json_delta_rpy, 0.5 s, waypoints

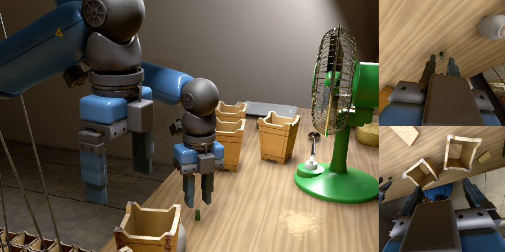R 609 -192 1100, 0 0 -100, 0 -100 0, 94. L 584 99 922, 0 0 -100, -64 -77 0, 29. Camera 933 -610 1356, -44 84 -32, 88 47 1

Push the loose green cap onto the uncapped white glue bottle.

{"right": {"position": {"x": 0.7, "y": 0.5, "z": -0.7}}, "left": {"position": {"x": 1.8, "y": 0.9, "z": -32.0}, "rotation": {"roll": 0.0, "pitch": -0.2, "yaw": 0.1}}}
